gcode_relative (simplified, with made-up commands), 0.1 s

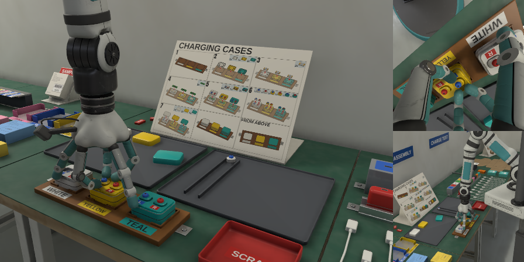R 357 182 40, 0 0 -100, 93 38 0, 24, tips 0 -20 133, 99 -32 140, 11 16 133, -12 16 133, -99 -32 139. Base. Camera 136 -395 370, 57 74 -35, 79 -61 2

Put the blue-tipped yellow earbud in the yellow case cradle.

G91 G1 X-0.1 Y-0.1 Z3.1 A0.0 B0.0 C0.0 S23.3
